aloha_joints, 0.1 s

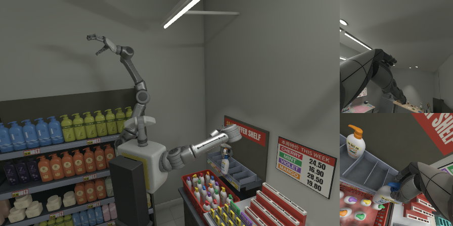R joints 99 70 -106 92 -106 76 -89, 645 -386 1083, -13 -3 -99, 65 -75 -6, 17, tips 16 33 134, 26 67 135, 6 67 135, -11 47 60. L joints 151 15 62 58 143 -57 70, 60 355 2043, -63 76 -17, 57 30 -77, 104, tips 9 10 133, 25 -112 135, 6 -113 135, -11 -113 131. Torso joints 799. Base. Camera -729 -760 1855, 81 54 -25, 54 -84 -7
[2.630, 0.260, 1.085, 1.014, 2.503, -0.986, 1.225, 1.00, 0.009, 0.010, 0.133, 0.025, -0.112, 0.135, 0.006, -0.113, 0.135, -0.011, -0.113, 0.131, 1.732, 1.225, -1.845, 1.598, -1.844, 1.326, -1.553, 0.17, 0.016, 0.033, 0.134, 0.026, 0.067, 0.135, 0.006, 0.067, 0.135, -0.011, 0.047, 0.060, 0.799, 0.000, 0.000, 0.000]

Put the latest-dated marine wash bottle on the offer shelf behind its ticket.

[2.628, 0.260, 1.085, 1.017, 2.504, -0.986, 1.226, 1.00, 0.009, 0.010, 0.133, 0.025, -0.112, 0.135, 0.006, -0.113, 0.135, -0.011, -0.113, 0.131, 1.739, 1.277, -1.847, 1.511, -1.851, 1.294, -1.652, 0.03, 0.016, 0.056, 0.126, 0.024, 0.054, 0.131, 0.006, 0.056, 0.130, -0.011, 0.046, 0.060, 0.799, 0.000, 0.000, 0.000]
